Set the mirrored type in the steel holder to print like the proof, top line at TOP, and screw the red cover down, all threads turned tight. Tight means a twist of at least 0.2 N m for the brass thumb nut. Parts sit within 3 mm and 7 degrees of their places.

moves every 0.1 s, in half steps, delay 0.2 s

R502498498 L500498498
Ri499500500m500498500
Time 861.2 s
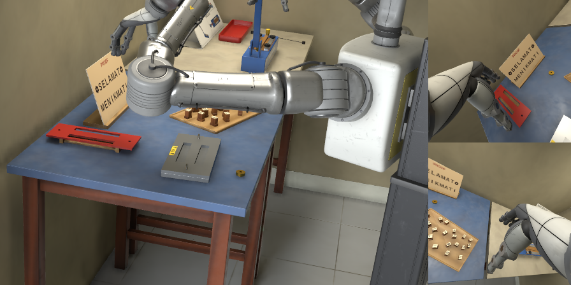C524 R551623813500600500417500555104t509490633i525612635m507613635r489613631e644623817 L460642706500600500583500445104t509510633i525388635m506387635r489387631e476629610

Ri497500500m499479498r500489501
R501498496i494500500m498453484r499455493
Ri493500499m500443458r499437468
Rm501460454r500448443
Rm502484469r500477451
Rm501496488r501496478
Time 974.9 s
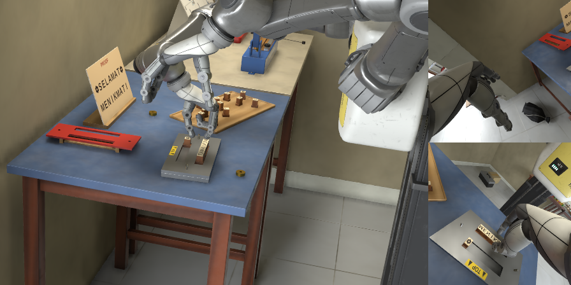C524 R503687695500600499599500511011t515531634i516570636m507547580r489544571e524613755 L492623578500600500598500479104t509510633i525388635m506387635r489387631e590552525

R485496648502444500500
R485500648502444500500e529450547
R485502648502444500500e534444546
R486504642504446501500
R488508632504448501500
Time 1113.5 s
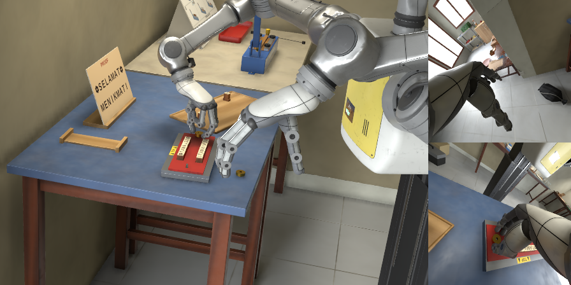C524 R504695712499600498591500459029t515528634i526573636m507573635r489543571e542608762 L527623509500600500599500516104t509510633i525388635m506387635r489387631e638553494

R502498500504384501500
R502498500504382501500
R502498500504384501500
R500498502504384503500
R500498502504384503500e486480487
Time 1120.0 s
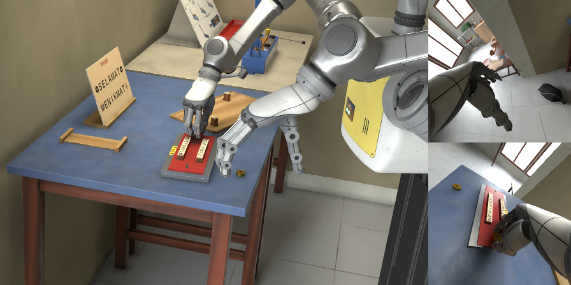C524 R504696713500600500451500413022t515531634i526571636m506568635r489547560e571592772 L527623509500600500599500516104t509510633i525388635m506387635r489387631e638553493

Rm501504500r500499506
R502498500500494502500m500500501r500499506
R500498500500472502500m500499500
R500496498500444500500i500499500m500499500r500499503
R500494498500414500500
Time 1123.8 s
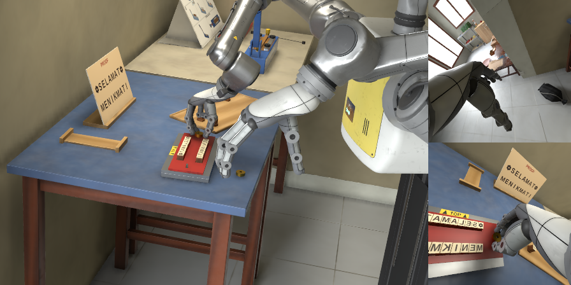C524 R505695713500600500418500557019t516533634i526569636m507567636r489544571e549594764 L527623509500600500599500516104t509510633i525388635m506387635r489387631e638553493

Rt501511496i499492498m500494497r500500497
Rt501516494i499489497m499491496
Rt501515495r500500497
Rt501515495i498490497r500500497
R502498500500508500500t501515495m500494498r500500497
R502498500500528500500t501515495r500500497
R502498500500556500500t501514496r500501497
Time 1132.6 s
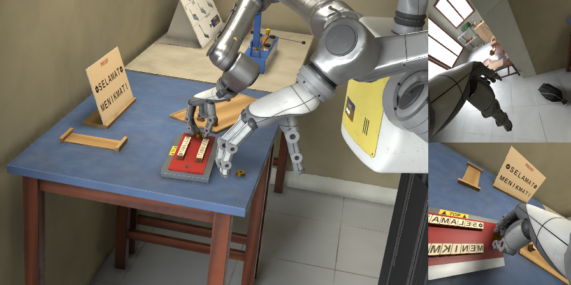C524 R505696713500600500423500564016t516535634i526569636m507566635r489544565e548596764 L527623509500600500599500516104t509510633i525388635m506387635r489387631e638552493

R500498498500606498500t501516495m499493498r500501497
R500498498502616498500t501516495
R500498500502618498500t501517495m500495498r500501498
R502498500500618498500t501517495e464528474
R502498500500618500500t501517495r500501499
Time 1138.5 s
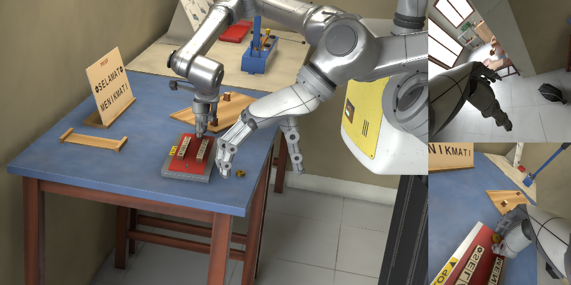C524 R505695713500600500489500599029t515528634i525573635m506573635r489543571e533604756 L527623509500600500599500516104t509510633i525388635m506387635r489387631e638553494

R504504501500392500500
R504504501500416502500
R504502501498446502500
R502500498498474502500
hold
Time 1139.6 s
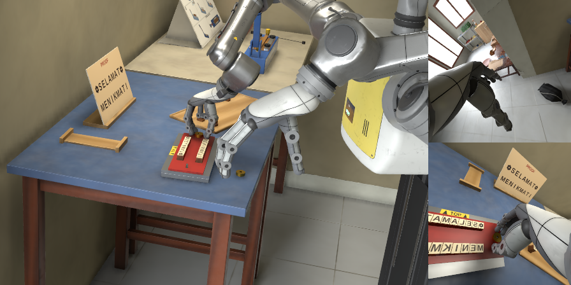C524 R505696713500600500418500557027t515529634i525572635m506572635r489543571e550595765 L527623509500600500599500516104t509510633i525388635m506387635r489387631e638553494

Rt501503500i500501499m500496500
Rt500501500i499497499m500499500
Rt501508498i499493499m500497499r500500498
Rt501512496i499490498m500495497r500500497
Rt501511497m500495498r500500497
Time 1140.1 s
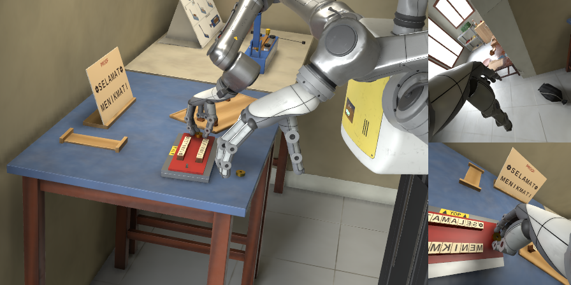C524 R505696713500600500418500557018t516534634i526569636m506566635r489543571e550595765 L527623509500600500599500516104t509510633i525388635m506387635r489387631e638553494

Rt501511497m500495498r500500497
R502498498500508500500t501511497r500500497
R502498498500528500500t501512496i498490497m500495498r500500497e466508485
R500500498500556500500t501514496m500494498r500500497
R500500498500586500500t501516495i498489497m500493497r500501497
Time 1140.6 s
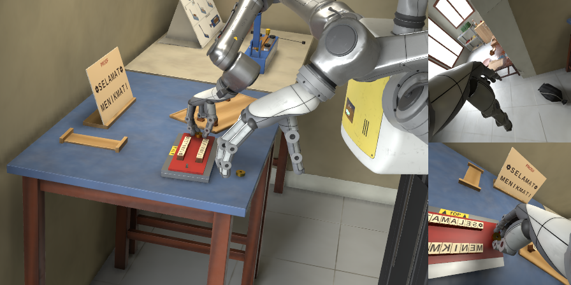C524 R505696713500600500420500561016t516535634i526568636m507565635r489543566e548596764 L527623509500600500599500516104t509510633i525388635m506387635r489387631e638553494

R500500498500606500500t501516495r500501497
R500500498500614498500t501517495
R500498498502618498500t501517495m499494498r500501498e446536465
R500500498502618498500t501517495
R500500500500618498500t501517494r500501499
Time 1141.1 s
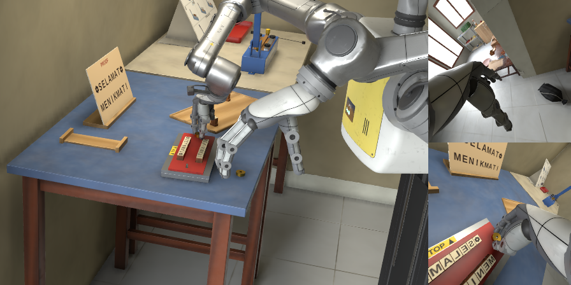C524 R505696712500600499493501600015t516535634i526567636m507565634r489544562e532606755 L527623509500600500599500516104t509510633i525388635m506387635r489387631e638552493

R500500500500618500500t501517495r500502499
R502500502500618500500t501517495
R500500502500618500500t501517495m500495498e516514513
R500500502500618500500t501517495
R502500502500618500500t501518494
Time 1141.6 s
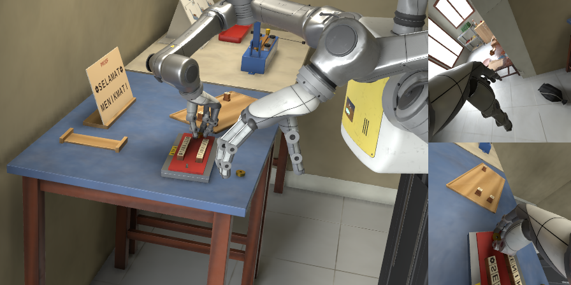C524 R504696712500600500584500555015t516534634i526567636m506564635r489547560e531612755 L527623509500600500599500516104t509510633i525388635m506387635r489387631e638552494

R501500504498616500500t501518494
R501498504498618500500t501517494
R503500505498618500500t501517494
R503500505500618502500t501517494e576470540
R505498505500618502500t501517495
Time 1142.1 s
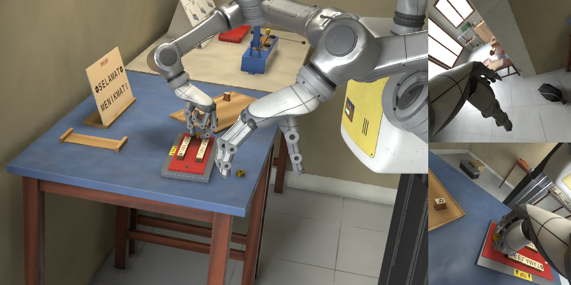C524 R504696712500600500589500454015t516534634i526567636m507564635r489547560e544611764 L527623509500600500599500516104t509510633i525388635m506387635r489387631e638552494

R505498503498618500500t501518494
R505498503498618500500t501518495
R505500503500618502500t501518494i499491497
R507498504500608502500t501518494
R508498502500584502500t501518494
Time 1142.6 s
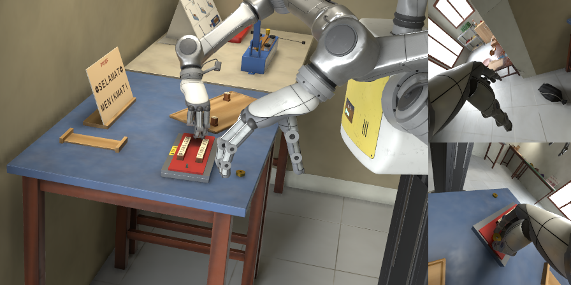C524 R504696713501600501503500400015t516534634i526567636m507564635r489547560e565599771 L527623509500600500599500516104t509510633i525388635m506387635r489387631e638553494

R506498501498554502500t501517495
R506498499498526502500t501517495i498490497
R506498499500510500500t501517495
Rt501517495
R506498499500500500500t501517495
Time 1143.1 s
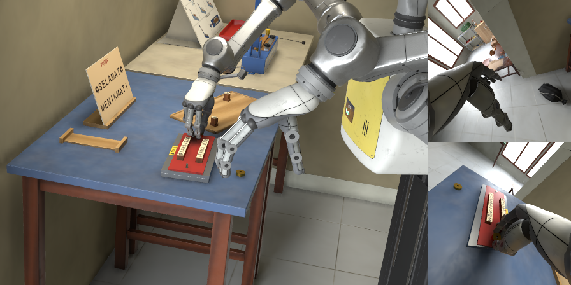C524 R504696713500600500451500413015t516535634i527567636m507565635r489547560e571593772 L527623509500600500599500516104t509510633i525388635m506387635r489387631e638553494

Rt501517495
Rt501516495
R502498498t501516494
Rt501516494
Rt501517495
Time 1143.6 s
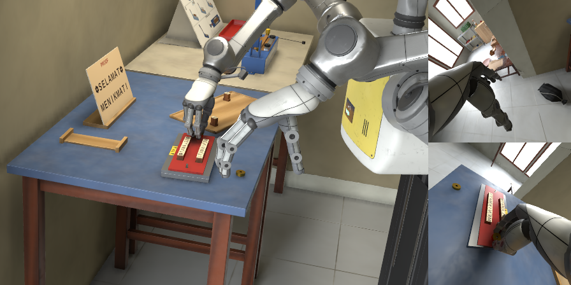C524 R504696713500600500451500413015t516535634i526568636m507565635r489547560e571593772 L527623509500600500599500516104t509510633i525388635m506387635r489387631e638553494

Rt501517495
R502498498t501517495
Rt501517495
Rt501517495
Rt501517495
Rt501515495i498491497m500495498
Rt500506498i499496499m500498499
Rt500499500i500501500m500501500
hold
Ri500501500m500501500
R502498500t500500499i500501500m500501500
Rt500498500i500502500m500503500
Rt499494500i500506500m500507500r500499502
Rt499495500i499504499r500497506
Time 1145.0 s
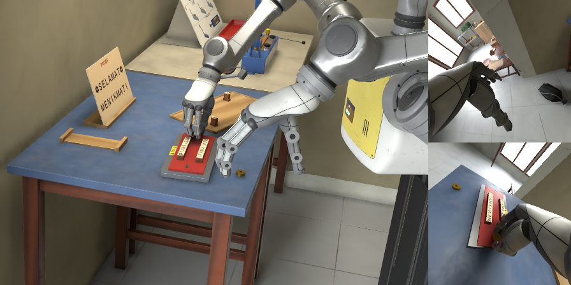C524 R504696713500600500451500413020t515532634i526570636m507567635r489547560e571593772 L527623509500600500599500516104t509510633i525388635m506387635r489387631e638553494

Rt500498500r500497507
R502498500500498500500r500498507
R504498499500482500500r500499505
R504498499500458500500
R504496499500430500500r500500502
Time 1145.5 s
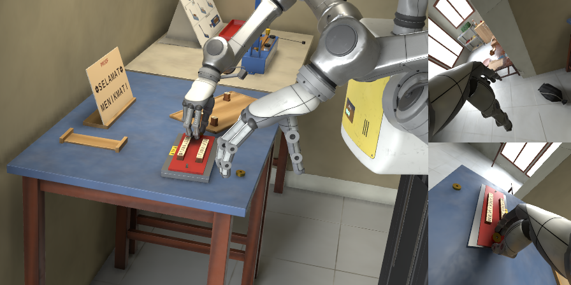C524 R504696713500600500455500411029t515528634i526573635m507573635r489543569e571594772 L527623509500600500599500516104t509510633i525388635m506387635r489387631e638553494

R502494498500406500500
R500494498500392500500
R498494498502390500500
R500494498502388500500
R500496498502388498500
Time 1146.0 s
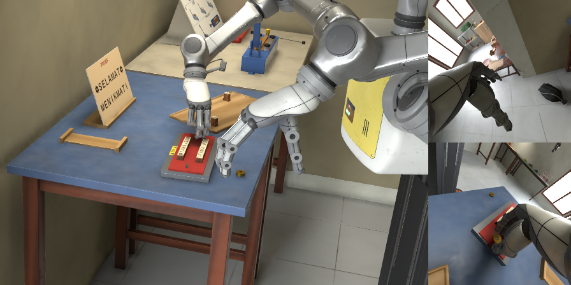C524 R504695713499600499535500406029t515528634i526574635m507573635r489543571e558605770 L527623509500600500599500516104t509510633i525388635m506387635r489387631e638553494

R500498498502388498500e418536461
R500498498502390498500
R502496498502390498500
R502498498502388498500
R502498498502388500500e448500465
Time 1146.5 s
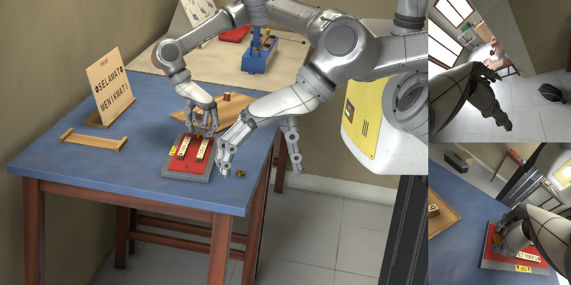C524 R504695713500600499598500479029t515528634i526574635m507573635r489543571e540613761 L527623509500600500599500516104t509510633i525388635m506387635r489387631e638553494

R502498498502390500500
R502496498504390501500
R502498498502388500500
R502498498502388500500
R504498501502388500500
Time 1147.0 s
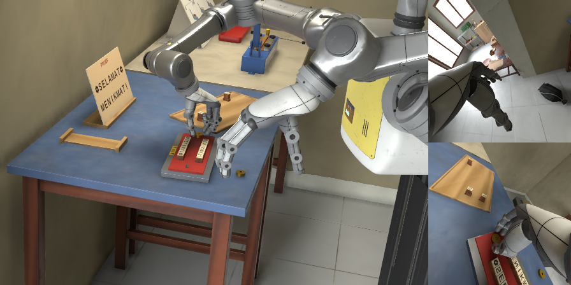C524 R504695712500600499570501572029t515528634i526574635m507573635r489543571e531612755 L527623509500600500599500516104t509510633i525388635m506387635r489387631e638553494

R502498500502390502500
R504498501500390500500e522464515
R502498500500390500500
R502498500500390502500
R502498500500390502500
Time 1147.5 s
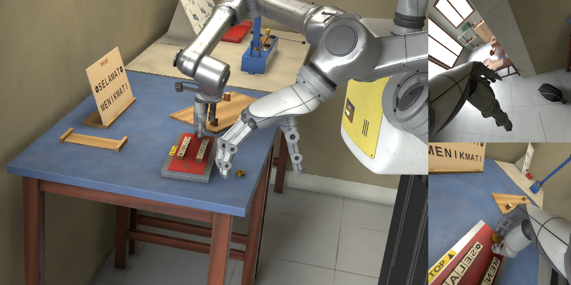C524 R505695713501600500477500597029t515528634i526574635m507573635r489543571e536604758 L527623509500600500599500516104t509510633i525388635m506387635r489387631e638553494

R504498501500390502500
R504500501498390502500
R504504501498392502500
R502504502498410502500
R502502502498438502500
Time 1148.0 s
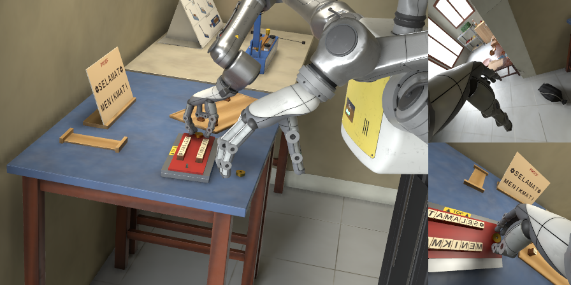C524 R505696713501600501406500533029t515528634i526574635m507573635r489543571e558593768 L527623509500600500599500516104t509510633i525388635m506387635r489387631e638553494

R502500500498466502500
hold
R500498500
hold
hold
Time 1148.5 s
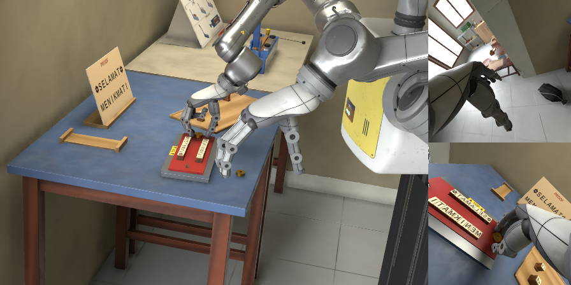C524 R505696713500600500400500504029t515528634i526574635m507573635r489543571e565590770 L527623509500600500599500516104t509510633i525388635m506387635r489387631e638553493

Rt501504500i500497500m500496500
Rt501507500i500493500m500492500
Rt501509500i500490500m500490500
Rt501504500i500496500m500495500
Rt500502499i500500499m500499499
Rt501509497i499498499m500497498r500500498
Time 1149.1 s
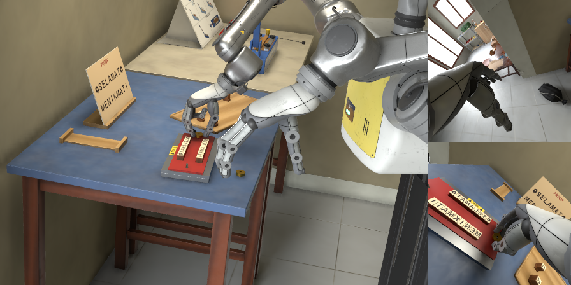C524 R504696713500600500400500504018t516533635i526568636m507567636r489543571e565590770 L527623509500600500599500516104t509510633i525388635m506387635r489387631e638553494

Rt501516495i499494498m500493497r500500497
Rt501516495i499492498m500492497r500500497
Rt501516495m499491496r500500497
Rt501516495r500500497
R502498498500518500500t501516495i498492498r500500497
R502498498500544500500t501516495r500500497
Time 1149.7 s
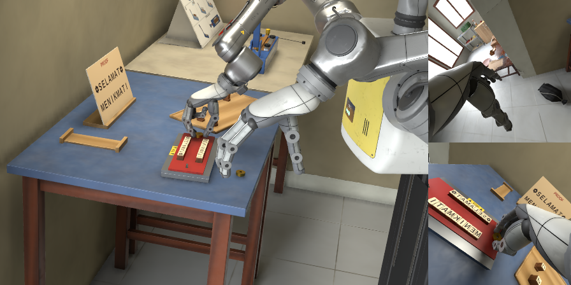C524 R505696713500600500400500504017t516534634i526568635m506566635r489543567e565590770 L527623509500600500599500516104t509510633i525388635m506387635r489387631e638553494

R502498498500576500500t501516495r500501497e429530480
R502500498500602498500t501516495r500501497
R502498498502614498500t501516495m501494498
R502498498502616498500t501516495r500501498
R502500500502616498500t501516495
